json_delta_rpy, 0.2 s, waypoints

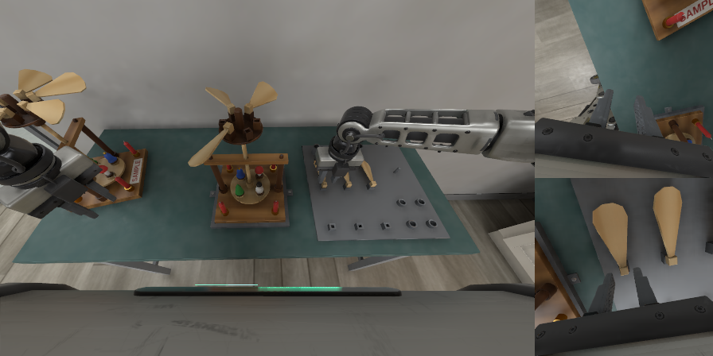R 410 -186 868, 0 0 -100, 2 -100 0, 30. L 270 360 982, 0 0 -100, 89 -46 0, 34. Base. Head 0 57. Camera 110 0 1333, 55 0 -84, 0 -100 0

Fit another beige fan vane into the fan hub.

{"right": {"position": {"x": -0.1, "y": 0.0, "z": -18.4}, "rotation": {"roll": -0.2, "pitch": 0.0, "yaw": 0.5}}, "left": {"position": {"x": 0.4, "y": 0.0, "z": 0.0}, "rotation": {"roll": 0.1, "pitch": 0.1, "yaw": -0.1}}, "base": {"forward": -0.1, "left": 0.0, "turn_left": 0.0}, "head": {"pan": 0.3, "tilt": -0.5}}
